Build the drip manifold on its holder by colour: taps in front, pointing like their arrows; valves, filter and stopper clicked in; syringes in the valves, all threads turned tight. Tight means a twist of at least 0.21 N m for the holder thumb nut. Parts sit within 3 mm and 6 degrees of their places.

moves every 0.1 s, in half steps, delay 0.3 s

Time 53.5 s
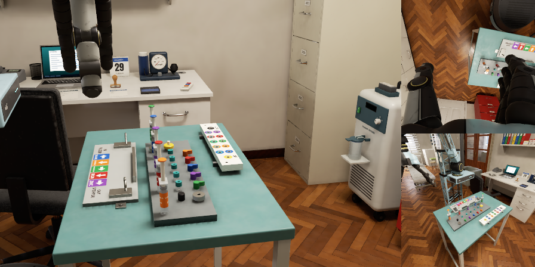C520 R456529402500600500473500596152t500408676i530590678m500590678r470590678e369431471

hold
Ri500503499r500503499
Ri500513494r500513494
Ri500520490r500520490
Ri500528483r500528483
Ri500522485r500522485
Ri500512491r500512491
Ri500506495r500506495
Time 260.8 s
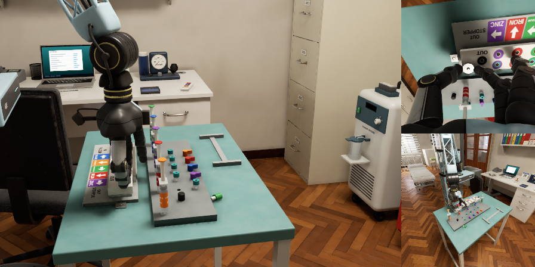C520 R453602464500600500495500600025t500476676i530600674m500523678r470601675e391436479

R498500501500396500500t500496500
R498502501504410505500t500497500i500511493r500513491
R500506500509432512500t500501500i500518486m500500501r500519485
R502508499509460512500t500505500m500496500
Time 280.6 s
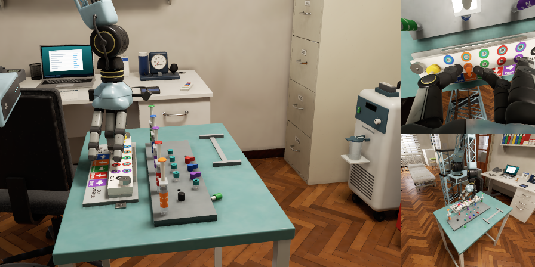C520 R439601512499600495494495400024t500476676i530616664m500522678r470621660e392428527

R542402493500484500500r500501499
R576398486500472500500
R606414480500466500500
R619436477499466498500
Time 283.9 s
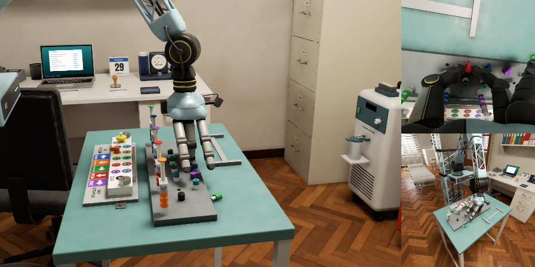C520 R488607504501600495524495403012t500482677i530625657m500517679r470625657e418446521

R499492498i500493506r500492506
R500476500i500492506r500492506
R497444499500496500500r500492506
R493416498500488500500i500497502r500494504
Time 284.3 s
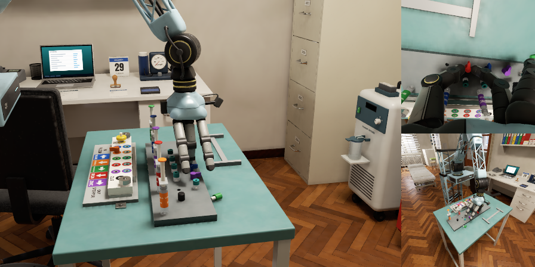C520 R487607504501600495524495403011t500482676i530620661m500516678r470619661e418446521

R481398494500466500500i500496502r500495503
R471394492498444501500
R463396488498430501500i500496503
R459404488500422500500
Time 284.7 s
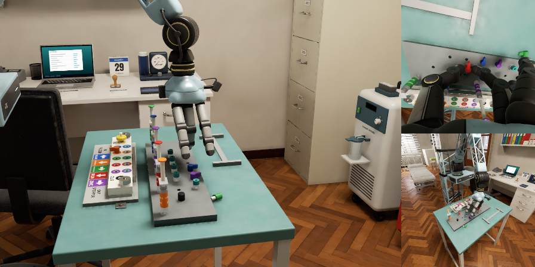C520 R486594503502600495531495405011t500482676i530613666m500516678r470610668e411440521

R459430488501420502500
R458460486499420503500
R461486487499420503500
R462496489501422502500i500501499
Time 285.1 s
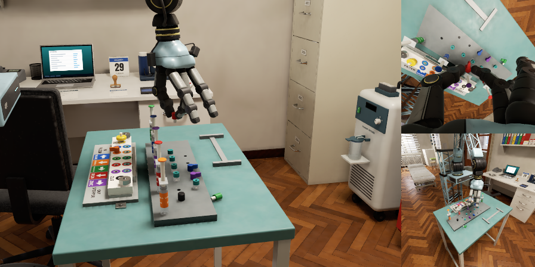C520 R479573501505600496575493434011t500482676i530609669m500516678r470608669e392428516

R462500489501424502500
R463502488500424500500e470492471
R462502489500424500500i500499500
R461500487501422502500
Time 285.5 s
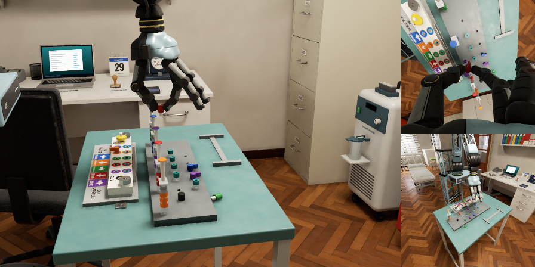C520 R470569499506600499599494486011t500482676i530609669m500516678r470608669e382424511

R462500489501422502500
R462500489500424500500
R460500489500424500500
R462500489498424501500
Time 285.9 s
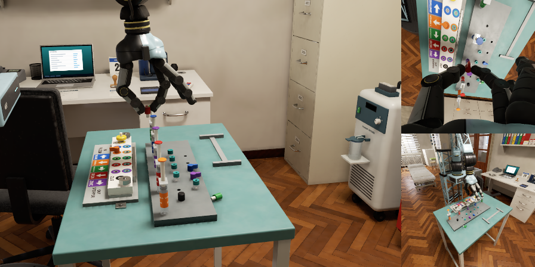C520 R462570497505600502591494542011t500482676i530608669m500516678r470608669e376422506

R462512489498422501500
R460526489500420500500
R460552489501420502500
R461580487499420503500
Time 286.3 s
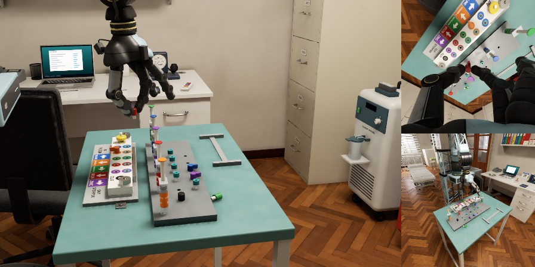C520 R454570495504600504554494584011t500482676i530608669m500516678r470608669e370420503

R464596490498428501500
R471592492500442500500
R480570497500462500500
R490542497500482500500
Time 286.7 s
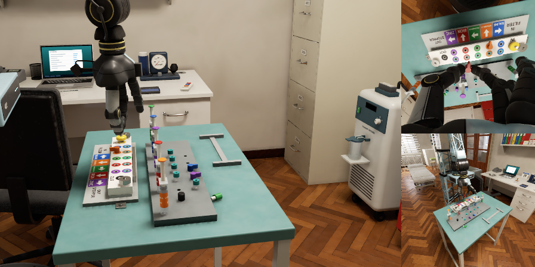C520 R444586492499600505492495600011t500482676i530608669m500516678r470608669e375424493

R497518499
hold
hold
hold
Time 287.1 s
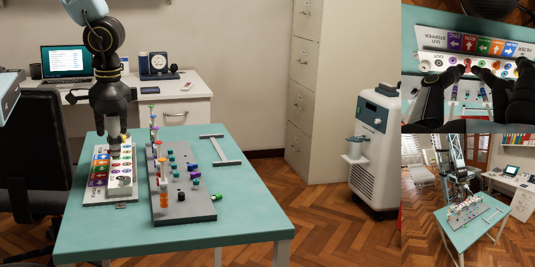C520 R442596491498600506474494596011t500482676i530608669m500516678r470608669e381429487

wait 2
R500502500
R499506503501498502500
R499510503503498503500
R500512500
R499512498
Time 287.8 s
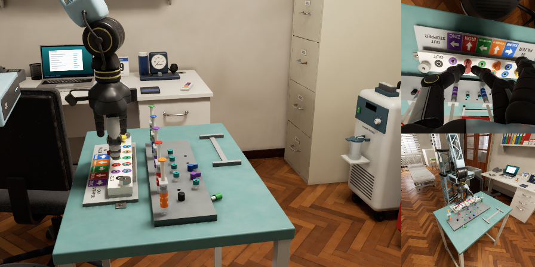C520 R442596491499600505475494597011t500482676i530608669m500516678r470608669e382429487

R503510501
R503510503
R503510501
R500510500
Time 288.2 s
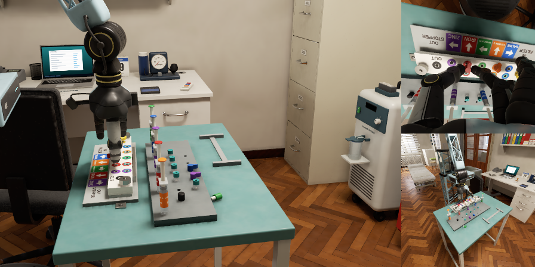C520 R441599491497600507474493596011t500482676i530608669m500516678r470608669e384431485

R500510500
R500508500
R499506498
hold
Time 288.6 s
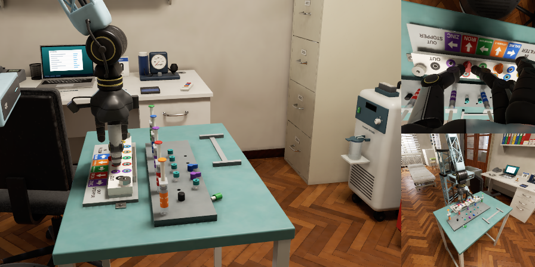C520 R442601492497600507474493596011t500482676i530608669m500516678r470608669e386432484

hold
hold
Rt500501499m500498499
Rt500499500m500501500
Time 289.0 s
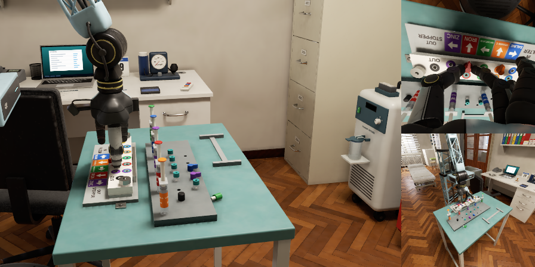C520 R442602492497600507474493596011t500482676i530608669m500516678r470608669e387432484

hold
Rt500499500
Rt500498500m500501500
Rt500497500m500502500
Rt500494500m500504500
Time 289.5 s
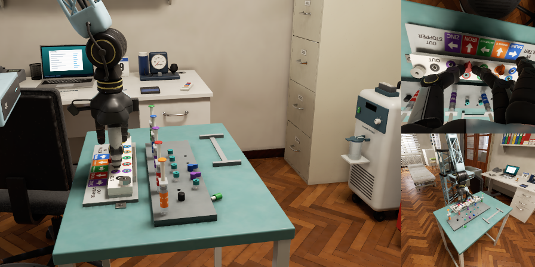C520 R442602492497600507474493596013t500481676i530608669m500518678r470608669e387432484

hold
Rt500495501
Rt500496501
R500494500
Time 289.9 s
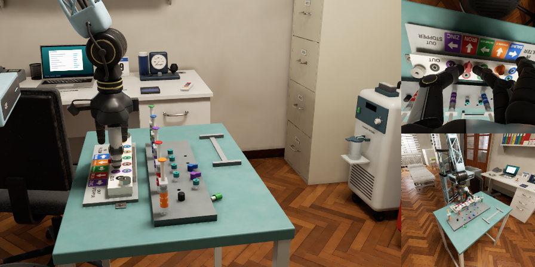C520 R442602492497600507474493596019t500478675i530608669m500520678r470608669e387432484

R501484502
R504456500t500499500i500505497r500505497
R511424500t500501500i500511493r500511493
R537404501500504500500i500512492r500512492
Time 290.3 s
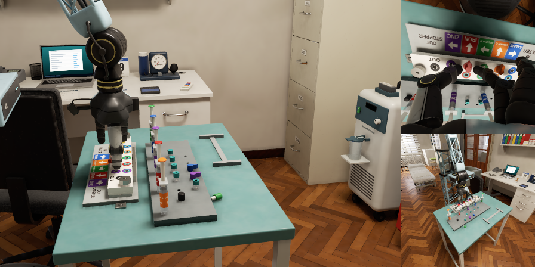C520 R442601492497600507474493596024t500475676i530608669m500522678r470608669e387432484

R571398501500508500500i500510492r500510492
R603412502500512500500t500501500i500506495
R618432503500514500500i500504496r500503497e531514497
R627462502499516498500e558530483
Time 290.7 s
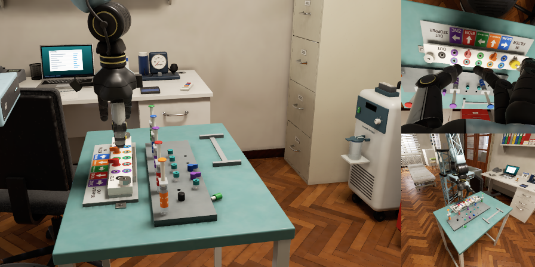C520 R450582492498600506477493597024t500475676i530620661m500522678r470621660e376426490

R628490499497516499500r500503497
R615524500497514499500i500501499
R597552502499510498500i500501499r500505496
R564578500499508498500r500505496
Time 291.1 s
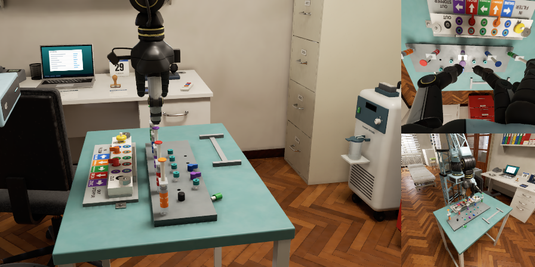C520 R475573492499600506487494599023t500476676i530624658m500522678r470620661e387431488

R532596499
R509600501r500503497
R500592500r500502498
R500566500
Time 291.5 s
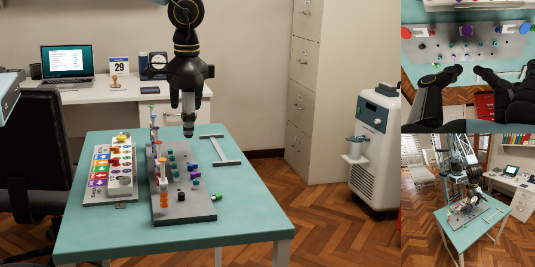C520 R490584491499600505493495600023t500476676i530624657m500522678r470622659e400440485

R500538500
R498516501
hold
hold
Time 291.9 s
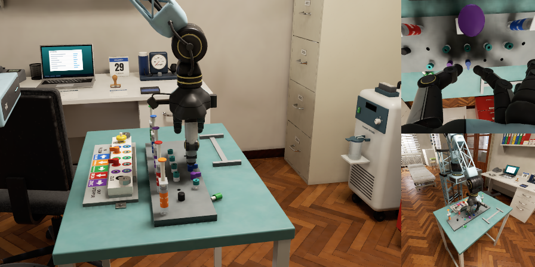C520 R490601492499600505493495600023t500476676i530624657m500522678r470624657e410448483

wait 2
R501504502
R499508503
R498516501502500499500
R498520501
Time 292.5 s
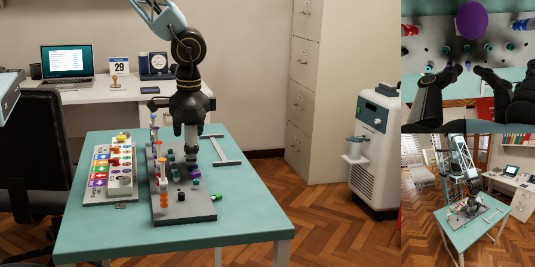C520 R490602492500600505493495600023t500476676i530624657m500522678r470625657e411449482

R498520501
R498516501t500502500m500498500
R500508500t500505500m500495500
Rt500505500m500495500
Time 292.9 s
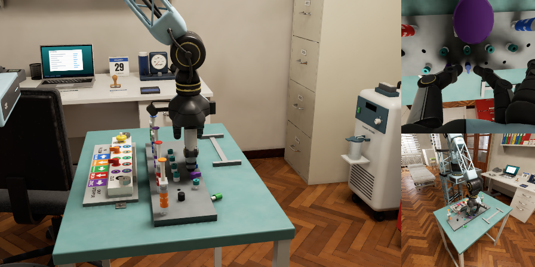C520 R490605492500600506493494600023t500476676i530624657m500522678r470625657e412450482

Rt500505500m500495500
Rt500505500m500494500
Rt500505500m500494500
Rt500502499i500499501m500496498r500499501
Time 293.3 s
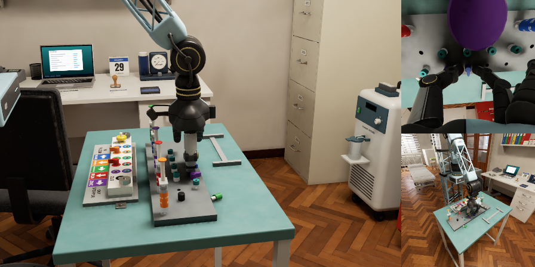C520 R490607492500600506493494600016t500479676i530624657m500518678r470625657e413452481

Rt500503498i500496504m500494497r500494505
R500500500i500494505r500493506
R500490500i500492506m500495498r500492506
R498474501i500492506r500492506
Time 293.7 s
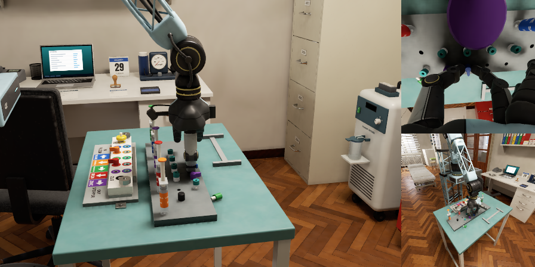C520 R490607492500600506493494600011t500481677i530624657m500516679r470625657e413451481

R496442501500504500500i500493505r500493505
R494416502500514500500i500494504r500493505
R486396507500534500500i500494504
R477394513501556502500
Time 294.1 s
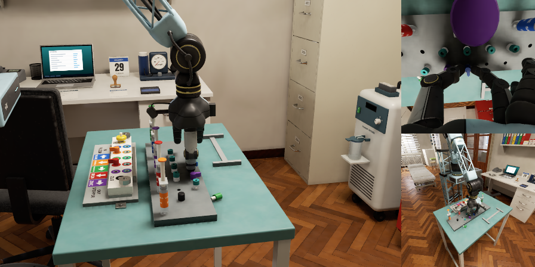C520 R490605492500600506493494600011t500481676i530616663m500516678r470616664e412450482

R472400517501572502500
R468418518501578502500
R467448519501582502500
R467476519501582502500
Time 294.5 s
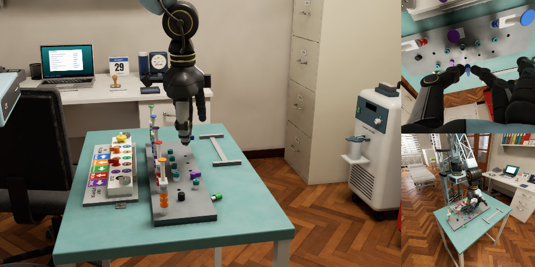C520 R486582494502600505524494597011t500481676i530609668m500516678r470609669e397435492

R468494518501582502500
R468500518501580502500
R467500519500580500500
R467500519500580500500
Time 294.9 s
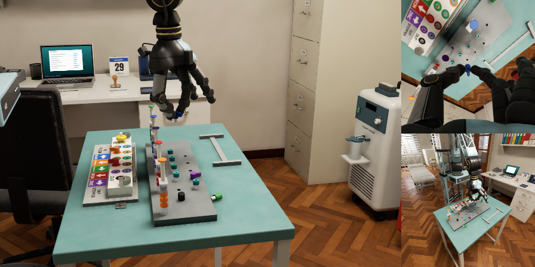C520 R480573497504600504569494572011t500481676i530608669m500516678r470609669e389429501

R468500518500582500500
R468500518501582502500
R467500521501582502500
R467500519500582500500
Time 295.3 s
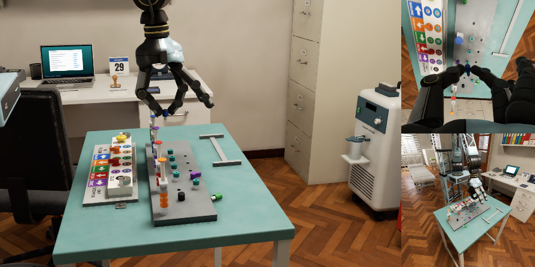C520 R473573501506600501598494520011t500481676i530608669m500516678r470609669e385425510

R468500518500580500500
R468500518500578500500
R468500518501578502500
R471500519501578502500
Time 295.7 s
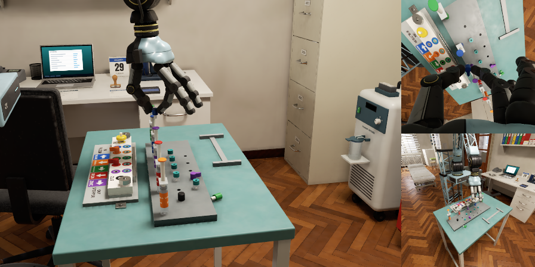C520 R466573505506600498592494460011t500481676i530608669m500516678r470609669e381423518

R469500520500578500500
R469500520500580500500
R467500519500582500500
R468500518501582502500
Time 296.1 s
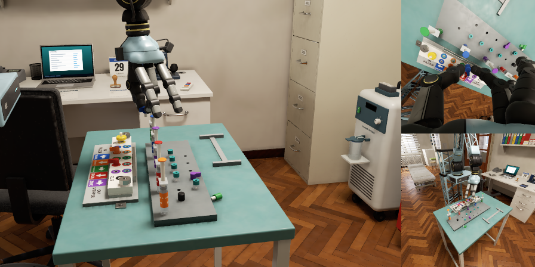C520 R460573509503600496555495416011t500481676i530608669m500516678r470609669e377421524

R468500518501582502500e484494508
R468500518500582500500
R468500518500582500500
R469500520501582502500
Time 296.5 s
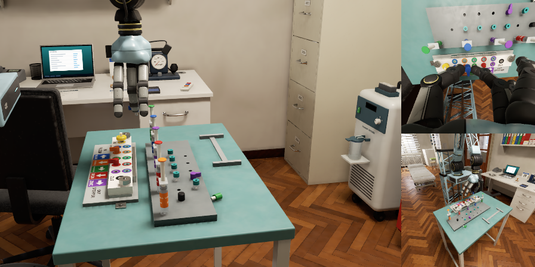C520 R453573513500600495498495400011t500481676i530608669m500516678r470609669e374420528

R469508520501582502500
R471520519502582499500
R471548519500580500500
R470576518501578502500
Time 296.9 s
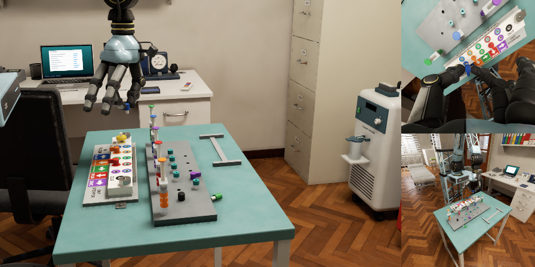C520 R445573517497600496435495424011t500481676i530608669m500516678r470609669e370419531

R474590516501570502500
R481588511502556499500
R488564507500532500500
R494534502500512500500
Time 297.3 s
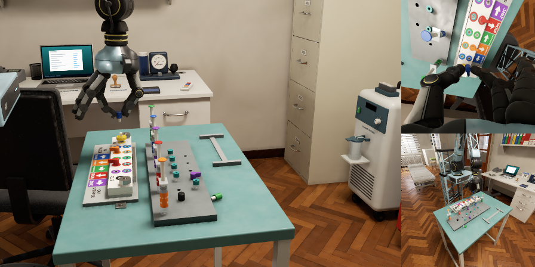C520 R439582521495600498406495466011t500481676i530608669m500516678r470609669e375421534

R498512501
R498504501
hold
hold
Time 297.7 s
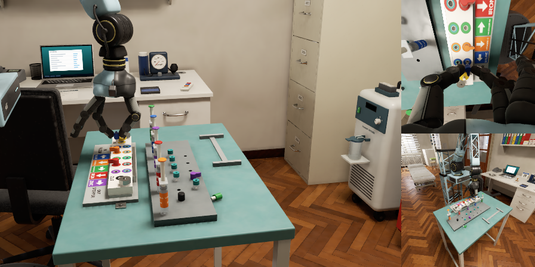C520 R436596523494600500400494493011t500481676i530608669m500516678r470609669e387426538

hold
R501500497500502500500
R503504497501506502500
R502508495501506504500
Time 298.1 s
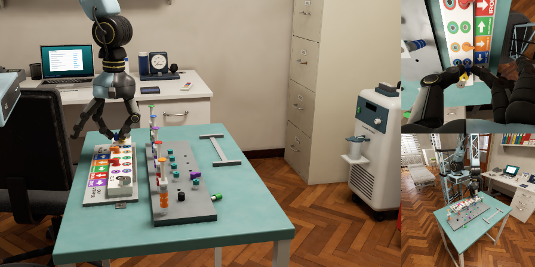C520 R436597523495600500400495493011t500481676i530608669m500516678r470609669e387426538

R501510497
R500512500
R499512503
R499510503
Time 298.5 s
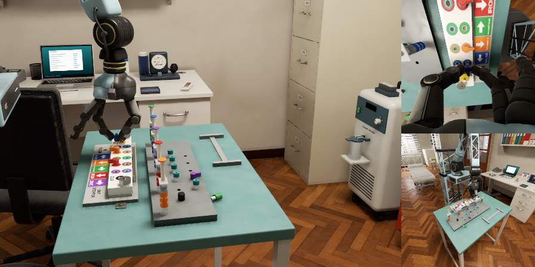C520 R437598522493600500400493496011t500481676i530608669m500516678r470609669e389427538

R499510503
R500510500
R502510499
R500508500
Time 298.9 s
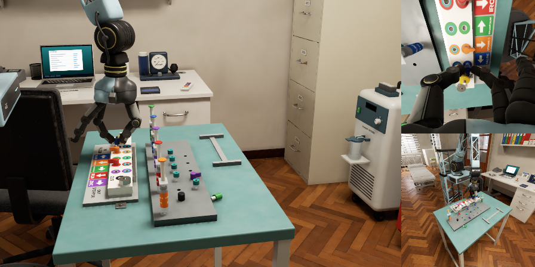C520 R437600522493600500400493496011t500481676i530608669m500516678r470609669e391428539

hold
hold
hold
Rt500501500m500497499
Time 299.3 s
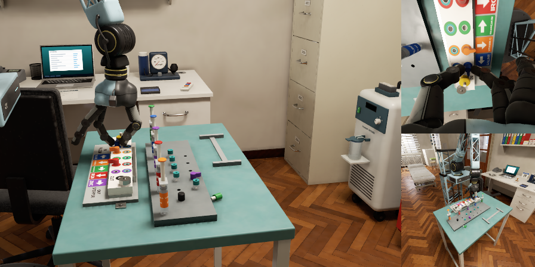C520 R437602522493600500400493496011t500481676i530608669m500516678r470609669e393429539

Rt500499500m500499500
Rm500501500
Rt500499500
Rt500499500m500501500
Rt500498500m500501500
Rt500495500m500505500
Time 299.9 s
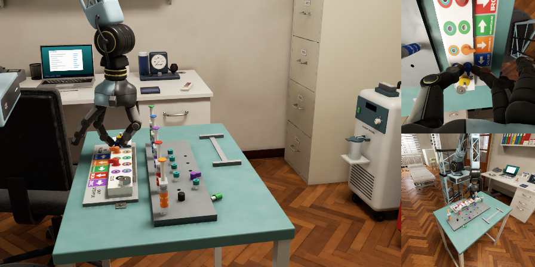C520 R437602522493600500400493496013t500480676i530608669m500516679r470609669e393429539

Rt500494500m500504500
Rt500494500
hold
R500496500t500497500
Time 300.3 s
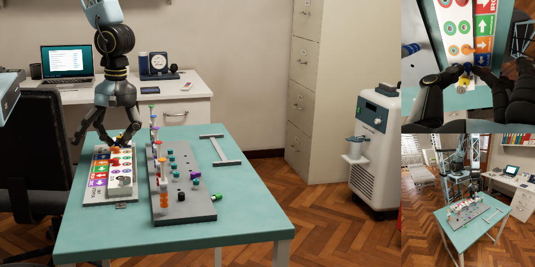C520 R437602522493600500400493496018t500478676i530608669m500519678r470609669e393429539

R502488499
R506464493502494499500t500501500i500505497m500501499r500505497
R518434485502482499500t500502500i500511493r500510493
R536410470503464501500i500512491m500501500r500512491
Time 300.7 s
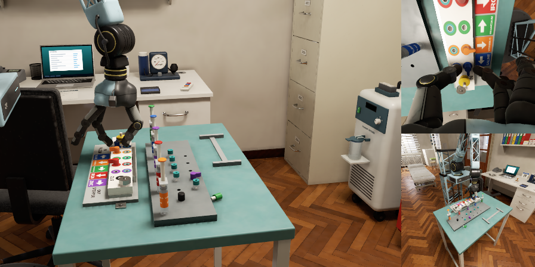C520 R437601522493600500400493496025t500474675i530608669m500521679r470609669e392429539

R556400456504444500500i500509492r500510492
R569400444505430502500i500505496
R573402438505424502500i500508493r500504497
R576422440506422504500
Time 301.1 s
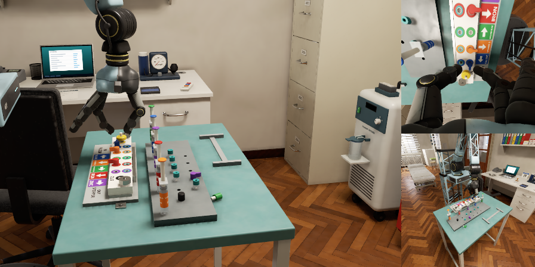C520 R440589519493600501402493482024t500475675i530619662m500522678r470617663e383424536

R577450439506422504500i500504496e537514467
R579486438504422505500r500502498e560524467
R577516439504422505500
R576548442502422506500
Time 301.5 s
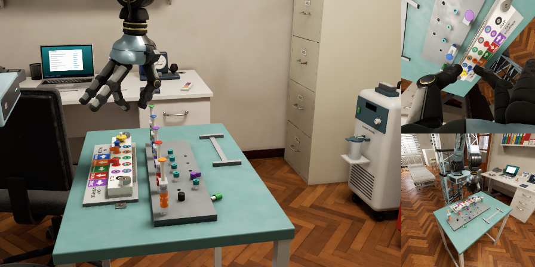C520 R457568506490600501430494429024t500475675i530625657m500522678r470623659e382423527

R578576441502422506500
R579596443501424504500
R577604443500424504500
R566600449499432503500
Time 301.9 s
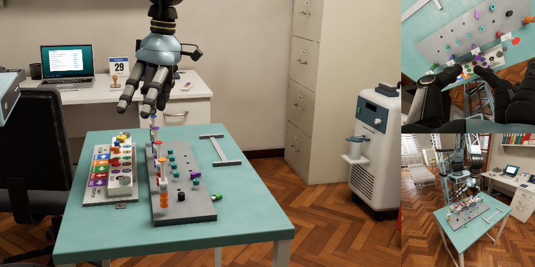C520 R473573493486599497480494402024t500475675i530625657m500522678r470623659e401433520

R552592461499448503500
R533570475498466501500
R515542490497484499500
R504518499
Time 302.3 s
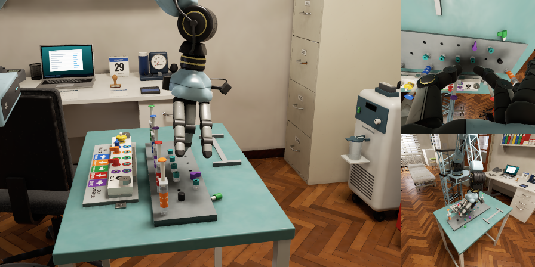C520 R487591483485598491527495404024t500475675i530625657m500522678r470623659e416445513

hold
hold
hold
hold
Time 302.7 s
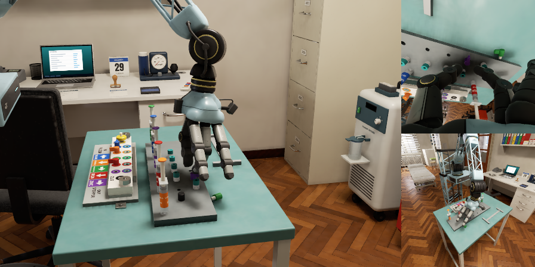C520 R492601479486598488542495409024t500475675i530625657m500522678r470623659e424452511

hold
R501504502
R501510502
R501516502
R501520502
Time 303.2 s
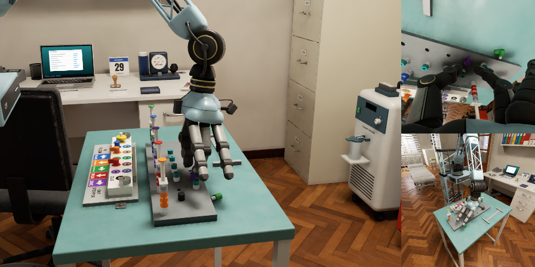C520 R492602479486598488542494409024t500475675i530625657m500522678r470623659e423452511

R501520502
R500516500m500498500r500502498
R500510500t500504501m500494500
hold
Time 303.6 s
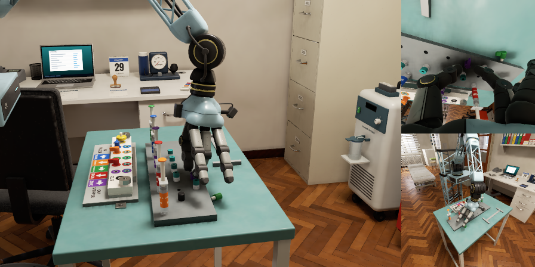C520 R492605480486598488542494409024t500475675i530625657m500522678r470623659e426454511

R500500500m500494500
Rt500505500m500494500
Rt500506500m500494500
Rt500506500m500499500
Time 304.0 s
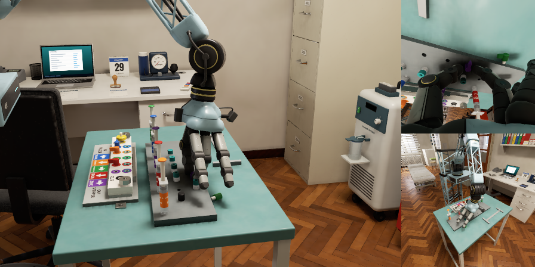C520 R492607480486598488542495409018t500477676i530625657m500518678r470622660e426455511

Rt500503499i500498502m500495498r500502498
Ri500494505m500492496r500499501
R499492498t500504498i500493506m500489496r500497503e493494492
R497478499i500492506m500491497r500496503
